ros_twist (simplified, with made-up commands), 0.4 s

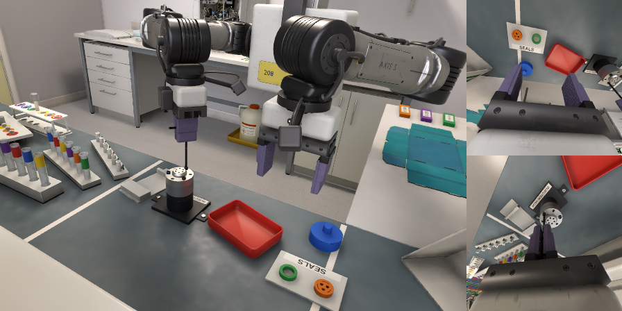R 628 8 166, 1 0 -100, 58 82 0, 3. L 681 247 189, 0 0 -100, 3 -100 0, 72. Base. Camera 1070 363 414, -78 -43 -46, -51 86 6

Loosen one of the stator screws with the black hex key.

right_twist: {linear: {x: 0.000, y: 0.000, z: 0.000}, angular: {x: -0.01, y: 0.00, z: 2.05}}
right_gripper: {position: 0.000}
left_twist: {linear: {x: 0.000, y: 0.000, z: 0.000}, angular: {x: 0.00, y: 0.00, z: 0.00}}
left_gripper: {position: 0.072}
cmd_vel: {linear: {x: 0.000, y: 0.000}, angular: {z: 0.000}}
